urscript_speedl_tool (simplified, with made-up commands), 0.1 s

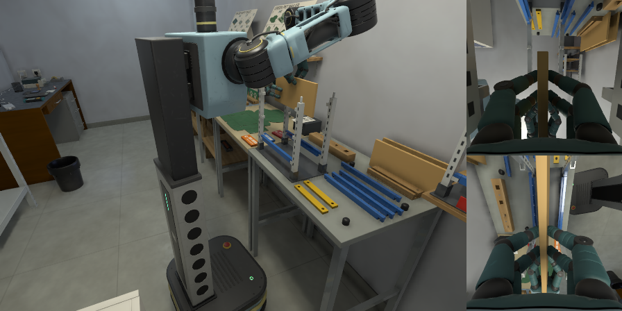R 238 205 1008, 6 100 2, -93 6 -35, 3, tips 19 -10 129, 19 9 130, -19 9 130, -19 -10 130. L 206 273 1093, 32 34 -88, 94 1 35, 3, tips 19 8 130, 19 -11 130, -19 -10 131, -19 9 130. Base. Camera 1350, -2 47 88, 100 3 0

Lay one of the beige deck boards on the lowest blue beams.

right: speedl(in_tool([0.000, 0.000, 0.000, 0.00, 0.00, 0.00]), a=5)
right: rq_move(255)
right: set_thumb([0.000, -0.086, 0.036])
right: set_index([0.000, 0.151, 0.086])
right: set_middle([0.000, 0.151, 0.090])
right: set_ring([0.000, -0.146, 0.080])
left: speedl(in_tool([0.000, 0.000, 0.000, 0.00, 0.00, 0.00]), a=5)
left: rq_move(255)
left: set_thumb([0.000, 0.000, 0.000])
left: set_index([0.000, 0.000, 0.000])
left: set_middle([0.000, 0.000, 0.000])
left: set_ring([0.000, 0.000, 0.000])
set_base([0.000, 0.000, 0.00])
